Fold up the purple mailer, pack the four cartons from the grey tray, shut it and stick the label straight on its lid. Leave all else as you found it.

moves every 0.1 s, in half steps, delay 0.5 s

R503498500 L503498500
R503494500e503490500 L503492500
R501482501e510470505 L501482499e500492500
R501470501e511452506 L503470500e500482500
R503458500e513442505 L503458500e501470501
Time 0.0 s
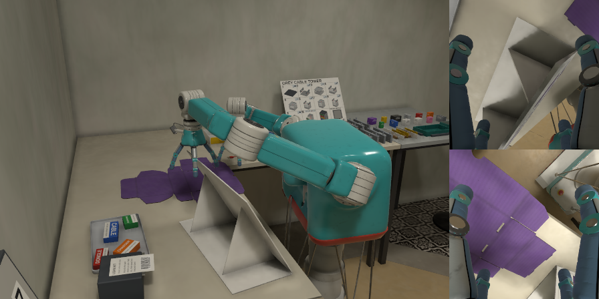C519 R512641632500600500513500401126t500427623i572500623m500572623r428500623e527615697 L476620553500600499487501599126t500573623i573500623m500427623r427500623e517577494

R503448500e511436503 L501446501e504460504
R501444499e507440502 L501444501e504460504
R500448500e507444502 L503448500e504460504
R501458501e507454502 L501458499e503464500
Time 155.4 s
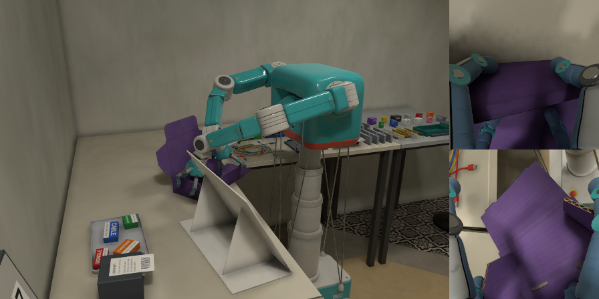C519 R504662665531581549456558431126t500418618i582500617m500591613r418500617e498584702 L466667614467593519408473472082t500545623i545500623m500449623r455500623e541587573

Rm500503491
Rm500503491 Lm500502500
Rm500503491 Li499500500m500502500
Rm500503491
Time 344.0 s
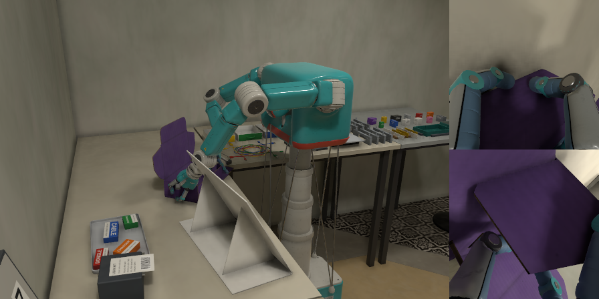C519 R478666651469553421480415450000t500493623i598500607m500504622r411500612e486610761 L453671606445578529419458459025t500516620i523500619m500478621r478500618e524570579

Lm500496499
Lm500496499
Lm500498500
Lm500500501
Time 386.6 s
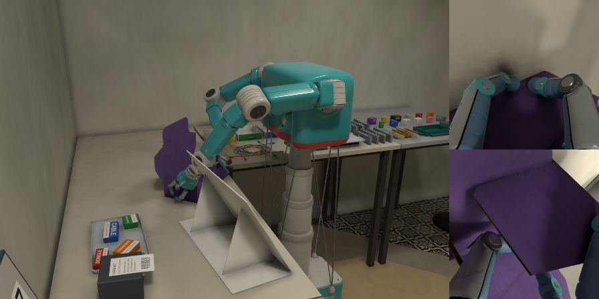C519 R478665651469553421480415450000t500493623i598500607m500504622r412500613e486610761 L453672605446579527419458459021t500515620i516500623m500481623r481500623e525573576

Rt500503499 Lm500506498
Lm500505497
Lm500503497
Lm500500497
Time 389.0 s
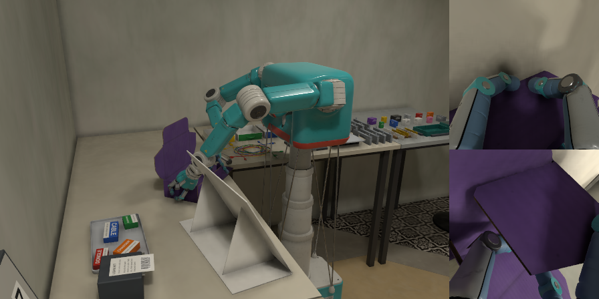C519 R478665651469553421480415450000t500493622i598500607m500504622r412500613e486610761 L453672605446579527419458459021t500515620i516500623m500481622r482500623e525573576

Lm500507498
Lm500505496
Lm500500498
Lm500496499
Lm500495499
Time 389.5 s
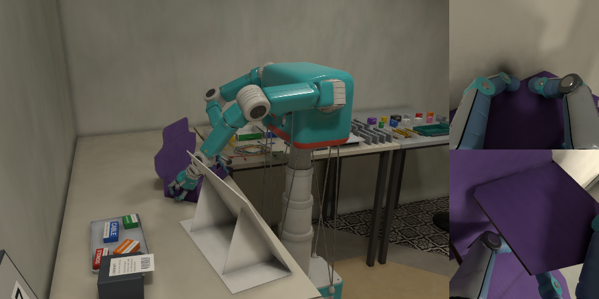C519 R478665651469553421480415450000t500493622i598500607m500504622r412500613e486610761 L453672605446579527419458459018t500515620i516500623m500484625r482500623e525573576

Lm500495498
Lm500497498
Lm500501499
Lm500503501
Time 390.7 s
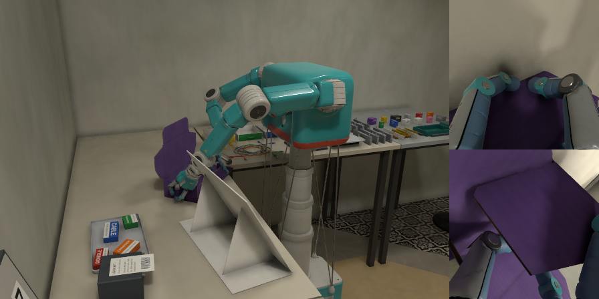C519 R478665651469553421480415450000t500493622i598500607m500504622r412500613e486610761 L453672605446579527419458459020t500515620i516500623m500482623r482500623e525573576

L500536500504498509500m500503497
Lm500501497
L500538500m500500497
L500540500
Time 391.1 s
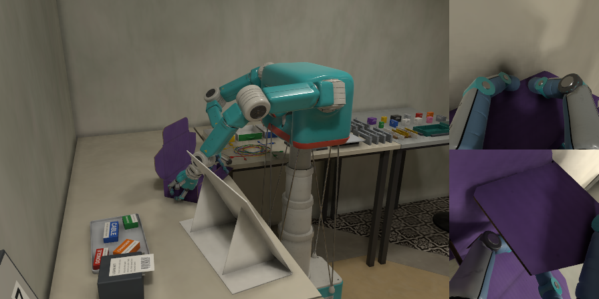C519 R478665651469553421480415450000t500493622i598500607m500504622r412500613e486610761 L453672605446579527419458459018t500515620i516500623m500484624r482500623e525573576

hold
Lm500502500
Lm500503502
Rt500502499 Lm500507501
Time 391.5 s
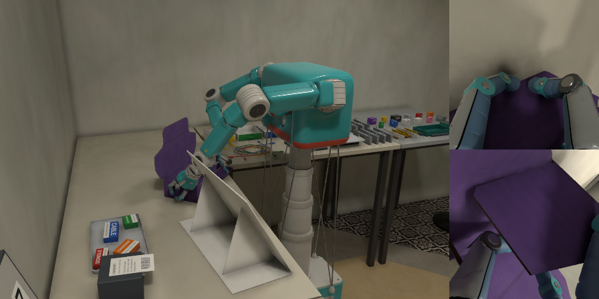C519 R478665651469553421480415451000t500493622i598500607m500504622r412500613e486610761 L453672605445579527419458460019t500515620i516500623m500483623r482500623e524573577

L499538502506498510500m500508500
Lm500507500
Lm500506499
Lm500505497
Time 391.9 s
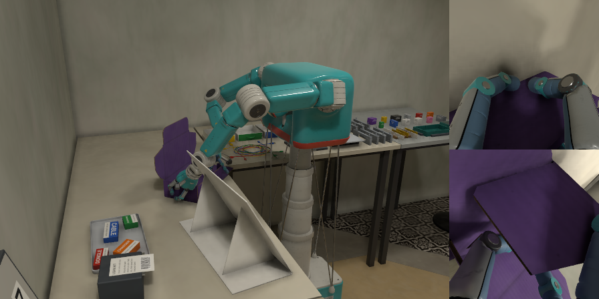C519 R478665651469553421480415450000t500493622i598500607m500504622r412500613e486610761 L453672605445579526419458460019t500515620i516500623m500482622r482500623e524573577

Lm500501497
L500540500m500496498
Lm500495498
Lm500497498
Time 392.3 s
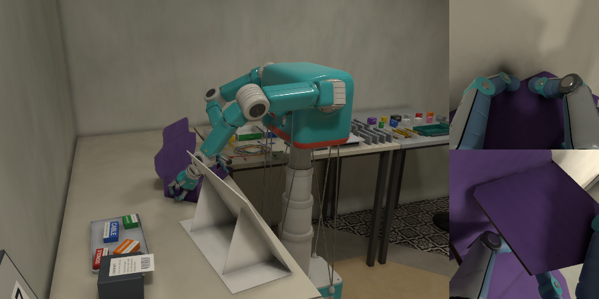C519 R478665651469553421480415450000t500493622i598500607m500504622r412500613e486610761 L453672605445579527419457460018t500515620i516500623m500484625r482500623e524572578

Lm500500498
Lm500502500
Lm500503501
hold
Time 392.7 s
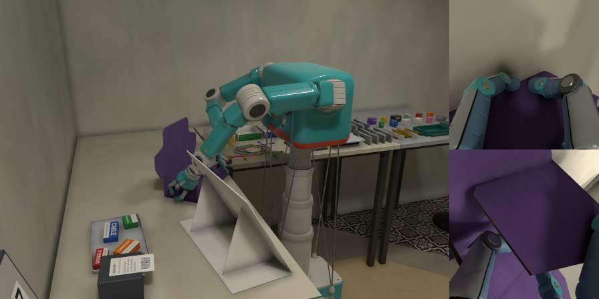C519 R478665651469553421480415451000t500493622i598500607m500504622r412500613e486610761 L453672605445579527419457459020t500515620i516500623m500482623r482500623e524572578

Lm500503501
Lm500505501r501500500
Lm500506501
Lm500507499
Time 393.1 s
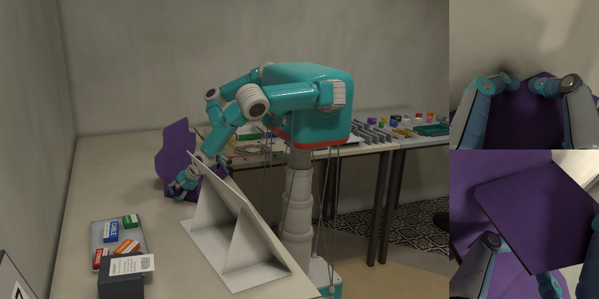C519 R478665651469553421480415450000t500493622i598500607m500504622r412500613e486610761 L453672605445579526419457459021t500515620i516500623m500481622r482500623e524572578

hold
Lm500506496
Lm500502497
Lm500499498
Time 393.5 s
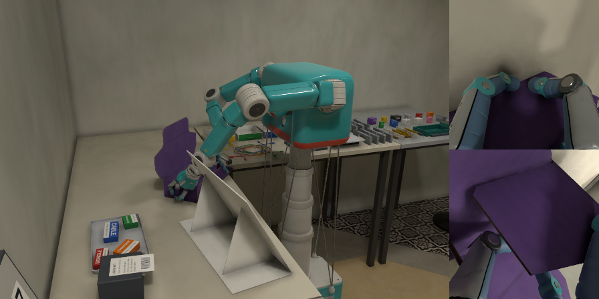C519 R478665651469553421480415450000t500493622i598500607m500504622r412500613e486610761 L453672605445579526419457460019t500515620i516500623m500483625r482500623e524572578

Lm500499498
Lm500500497
Lm500502498r499500500
Lm500503499
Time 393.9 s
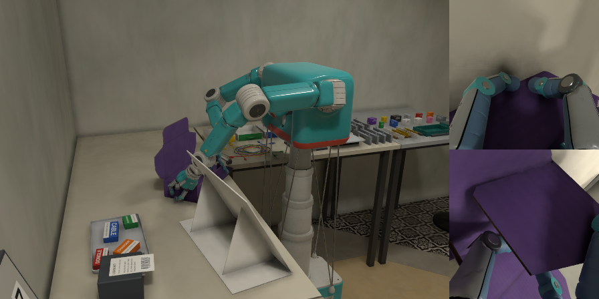C519 R478665651469553421480415451000t500493622i598500607m500504622r412500613e486610761 L453672605445579527419457460018t500515620i516500623m500484624r482500623e524572578

Lm500504501
Lm500506501
Lm500508500
Lm500508500r501500500
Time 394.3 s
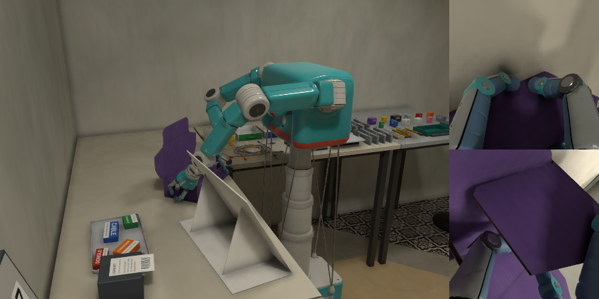C519 R478665651469553421480415450000t500493622i598500607m500504622r412500613e486610761 L453672605445579526419457459020t500515620i516500623m500482622r481500623e524572578

hold
Lm500506498
Lm500503497
Lm500498498
Lm500494499
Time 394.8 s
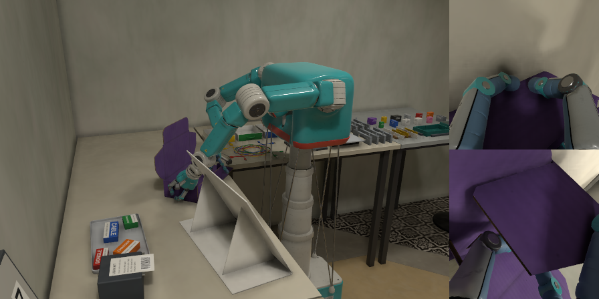C519 R478665651469553421480415450000t500493622i598500607m500504622r412500613e486610761 L453672605445579527419457460018t500515620i516500623m500484625r481500623e524572578

Lm500494498
Lm500497498
Lm500500499
Lm500503500
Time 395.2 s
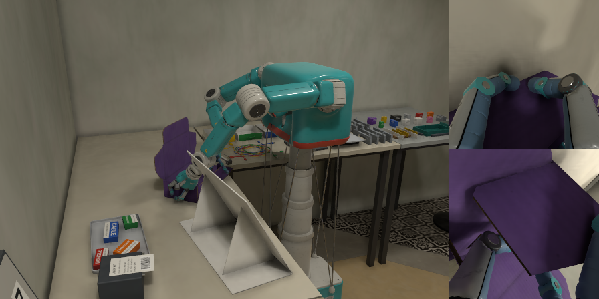C519 R478665651469553421480415451000t500493622i598500607m500504622r412500613e486610761 L453672605445579527419458460018t500515620i516500623m500483624r482500623e524572577

Lm500496501r490500500
Lr492500499
Lm500494501r492500498
Lm500492501r490500500
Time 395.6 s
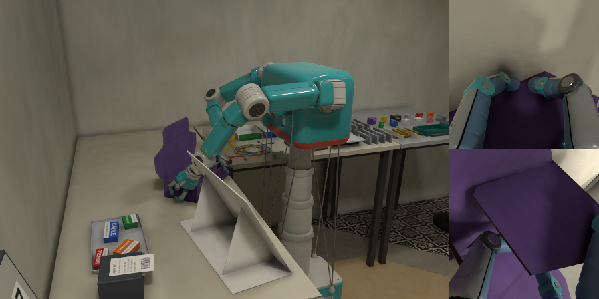C519 R478665651469553421480415450000t500493622i598500607m500504622r412500613e486610761 L453672605445579526419457459023t500515620i516500623m500479622r482500623e524572578

Lm500489502r493500501
Lm500487503
Lm500485503r499500501
Lm500484504
hold
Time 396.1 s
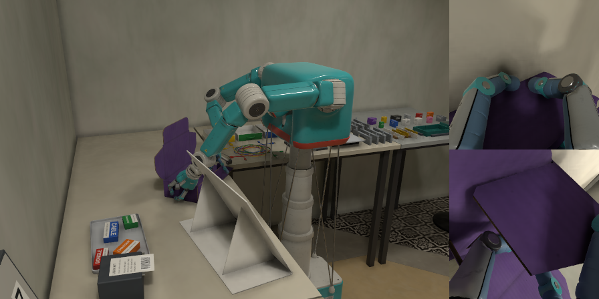C519 R478665651469553421480415451000t500493622i598500607m500504622r412500613e486610761 L453672605445579526419457459024t500515620i516500623m500478622r475500622e524572578

Lm500485504
hold
Lm500486504
hold
hold
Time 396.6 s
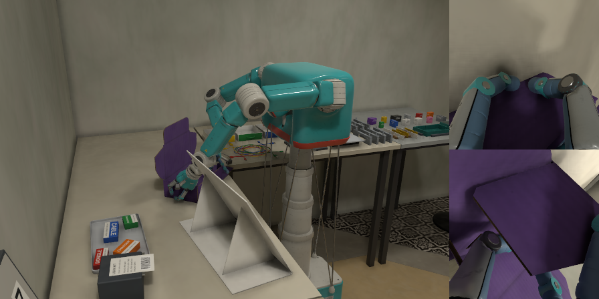C519 R478665651469553421480415451000t500493622i598500607m500504622r412500613e486610761 L452672605444578526420457459026t500515620i516500623m500476622r468500624e524572579

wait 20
Lm500485503
hold
hold
hold
hold
Lm500486504
Lm500487504
hold
hold
hold
hold
hold
hold
Lm500486504
hold
Lm500485504
hold
hold
Lm500484503
hold
hold
hold
hold
Lm500485503
Lm500486503
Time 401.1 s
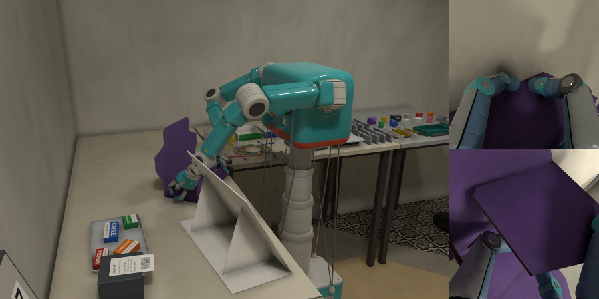C519 R478665651469553421480415451000t500493622i598500607m500504622r412500613e486610761 L452672605444578526420457459026t500515620i516500623m500476622r468500624e524572579

hold
Lm500487504
Lm500488504
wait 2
L503540503
L503534503505500505500
L501528502m500486504
L501522502505500504500
L501516502503500503500m500484503
L502510501m500483503
L502504501501500502500m500482503
L502498501502500501500m500482503
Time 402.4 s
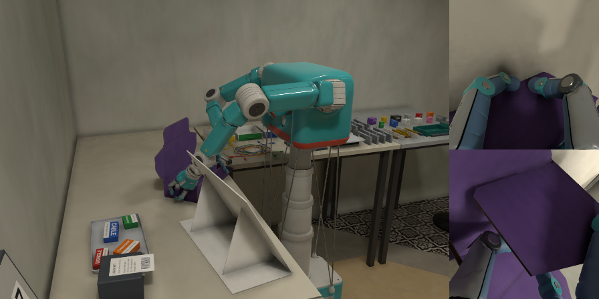C519 R478665651469553421480415450000t500493622i598500607m500504622r412500613e486610761 L453672605445579527419457459025t500515620i516500623m500477623r468500624e524572578

L502494501m500484503
L502496501m500489502
L502500501500500500500m500496501
Lm500502500
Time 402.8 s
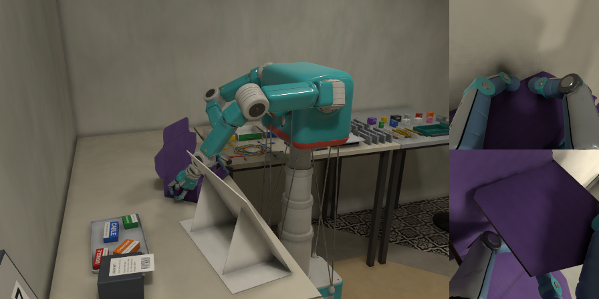C519 R478665651469553421480415450000t500493622i598500607m500504622r412500613e486610761 L453671605445579527419458459028t500515620i516500623m500474623r468500624e525571577

hold
hold
hold
hold
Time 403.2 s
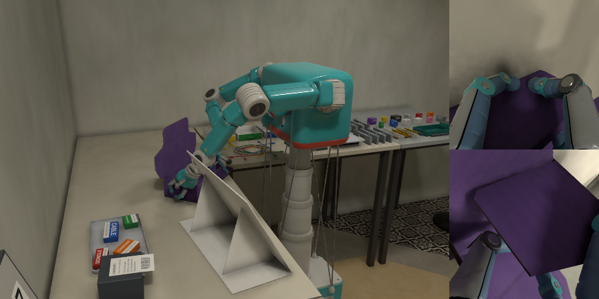C519 R478665651469553421480415450000t500493622i598500607m500504622r412500613e486610761 L453670605445579528419458458034t500515620i516500623m500468625r468500624e525571576

Lm500501501
hold
hold
hold
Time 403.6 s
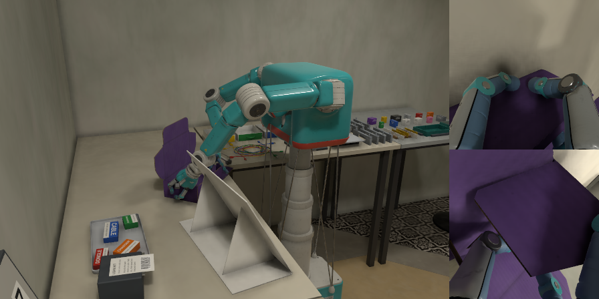C519 R478665651469554421480416450000t500493622i598500607m500504622r412500613e486610761 L453670605445579528419459459032t500515620i516500623m500470625r468500624e525571576

hold
L500498500
Lm500501500
hold
hold
hold
Lt500502501i501500500r499500500
Lt500503502
Lt500504502
Lt500503502
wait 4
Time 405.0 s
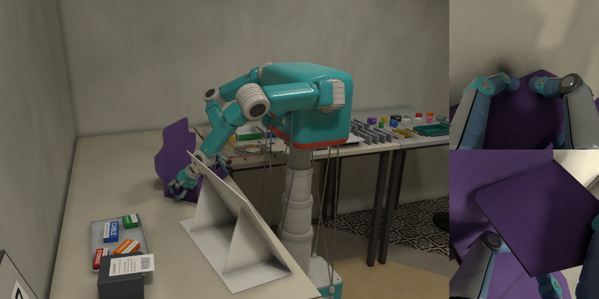C519 R478665651469554421480416450000t500493622i598500607m500504622r412500613e486610761 L453670605445579528419459459032t500517622i516500623m500472625r468500624e525571576

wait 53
R506490510t500499500i499500500m500501500r503500502 Lt500495500i495500500m500511498r506500499
R512482526t500476507i493500505m500525507r506500504
R528468555502498501500t500448506i484500512m500558506r509500507 Lt500495500m500510498r506500499
R544454581506496500500t500435498i482500511m500567499r510500507 Lt500495500i495500500m500508499r505500500
R550438582519490499500t500453492i487500507m500552492 Lt500495500i495500500m500502499r505500500
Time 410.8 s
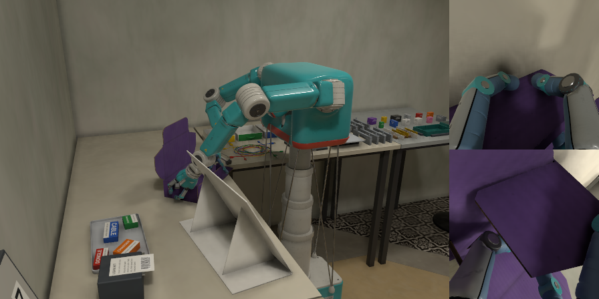C519 R478666651469554421480416450000t500493622i598500607m500504622r412500613e486610761 L453670605445579528419459459034t500520623i516500623m500472625r467500624e525571576

R545422570531480500500i494500502 Lt500495500i500500499m500501499r504500500
R532416558540476499500i500500499e475350508 Lt500495500i501500499r505500500
R521416551542476497500i502500498e487358503 Lt500500499r505500500
R512416547540476497500i504500497 Lt500501499r505500500
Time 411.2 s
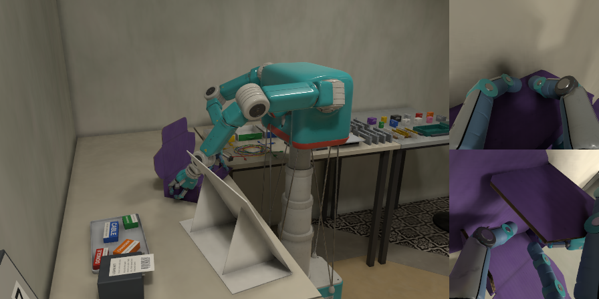C519 R482661660470555422481416449066t500458630i585500617m500538631r418500617e487604771 L453671605445579528419459459020t500515623i512500623m500481624r473500623e525571576

R500416544538476498500t500501500i504500497m500500499 Lr505500500
R492414543538476498500t500501500i504500497m500499500 Lr505500500
R490412543538476498500i504500496 Li499500500m500503499r502500500
R490410543538476498500 Lt500496498i494500497m500508497r506500497
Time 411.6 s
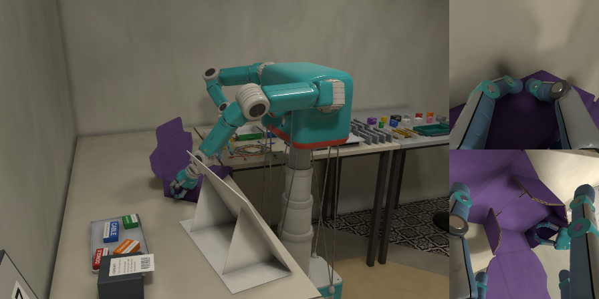C519 R491645675481572434489431428126t500424622i572500625m500576622r424500621e484574776 L453671605445579528419458458016t500510624i512500623m500481624r478500623e525571576

R491406547540476497500i503500497 Lt500492496i489500494m500513494r510500494
R491398549542474497500 Li489500494r510500494
R490394551545472496500 Li491500495
R490392551545472496500 Lr509500496
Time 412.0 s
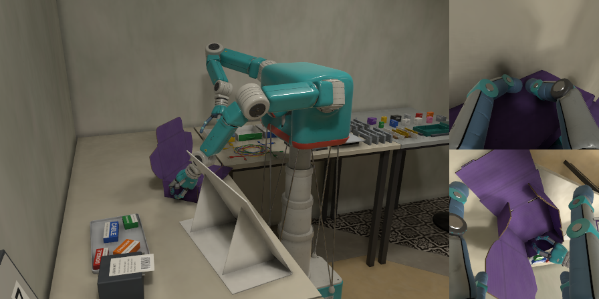C519 R491627686491589454503454411126t500424622i572500625m500576621r424500621e489545775 L453671605445579528419458458017t500512623i512500623m500481624r482500624e525571576

R494422536532480498500
R498466514513490499500
hold
hold
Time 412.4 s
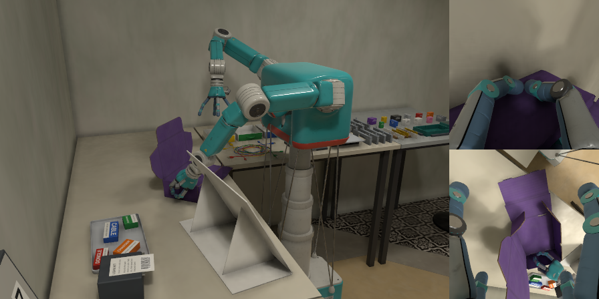C519 R489607697498598482520483404126t500424621i575500622m500576621r424500621e496533776 L453671605445579528419458458013t500510622i510500622m500484623r484500622e525571576

R501496498
hold
hold
L504496501
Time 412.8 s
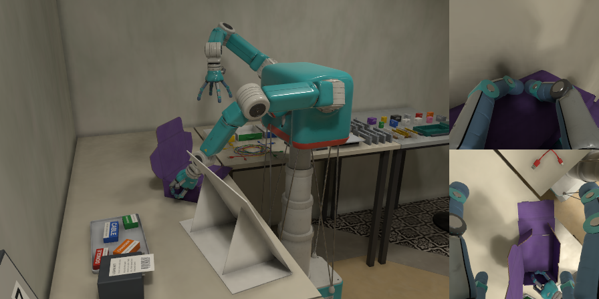C519 R488595704500600500532500405126t500424621i576500622m500576621r424500621e498530775 L453671605445579528419458458013t500510622i510500622m500484623r484500622e525571576

hold
hold
Re502512501 L509496507500502500500
L516496511500506500500
